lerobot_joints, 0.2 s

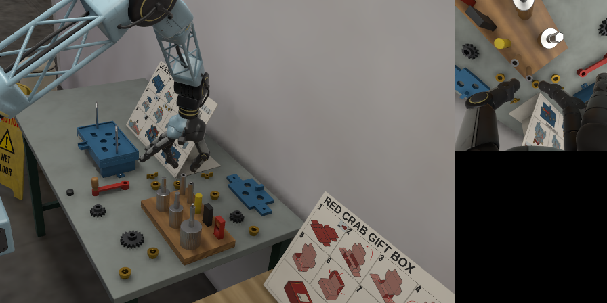R joints 3 53 28 96 -33 41 -96, 729 216 144, -3 3 -100, -74 67 4, 35, tips 0 -34 176, 30 122 159, 0 24 177, -30 122 159. Torso joints 596. Base. Camera 86 -879 973, 51 69 -52, 83 -54 10
{"j1.pos": 2.7, "j2.pos": 53.0, "j3.pos": 28.5, "j4.pos": 95.6, "j5.pos": -32.5, "j6.pos": 40.9, "j7.pos": -96.5, "grip.pos": 23, "thumb_x.pos": 0.0, "thumb_y.pos": -34.2, "thumb_z.pos": 175.6, "index_x.pos": 30.3, "index_y.pos": 122.4, "index_z.pos": 159.1, "middle_x.pos": 0.0, "middle_y.pos": 24.5, "middle_z.pos": 177.2, "ring_x.pos": -30.3, "ring_y.pos": 122.4, "ring_z.pos": 159.1, "t1.pos": 596.4, "forward.pos": 0.0, "left.pos": 0.0, "turn_left.pos": 0.0}

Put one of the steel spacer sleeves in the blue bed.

{"j1.pos": 2.8, "j2.pos": 53.0, "j3.pos": 28.5, "j4.pos": 95.6, "j5.pos": -32.5, "j6.pos": 41.0, "j7.pos": -96.6, "grip.pos": 25, "thumb_x.pos": 0.0, "thumb_y.pos": -31.2, "thumb_z.pos": 175.5, "index_x.pos": 30.3, "index_y.pos": 124.9, "index_z.pos": 156.4, "middle_x.pos": 0.0, "middle_y.pos": 28.4, "middle_z.pos": 178.0, "ring_x.pos": -30.3, "ring_y.pos": 124.9, "ring_z.pos": 156.4, "t1.pos": 596.4, "forward.pos": 0.1, "left.pos": 0.0, "turn_left.pos": 0.0}
